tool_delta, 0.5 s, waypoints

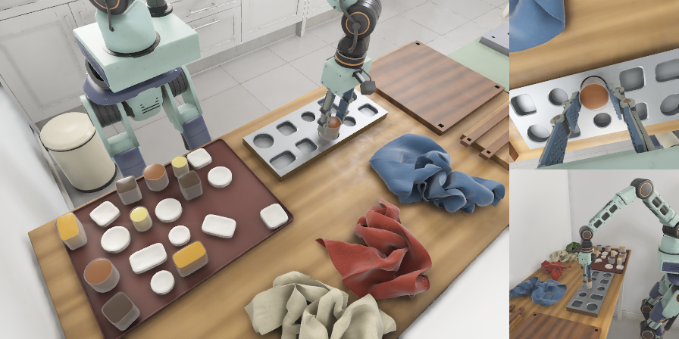R 214 603 641, -1 100 0, -79 -1 -61, 51. Base. Camera 669, 2 78 62, 100 -2 0

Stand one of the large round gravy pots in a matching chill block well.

R500500510500500500491
